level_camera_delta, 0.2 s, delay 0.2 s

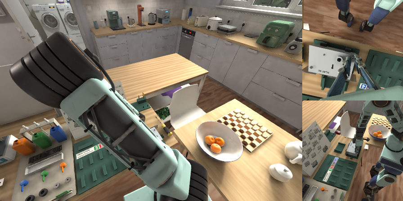R -69 693 324, 0 100 0, -53 0 -85, 16. Base. Camera 771, 0 69 73, 100 0 0

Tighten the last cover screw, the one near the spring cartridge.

R500498500500398500500
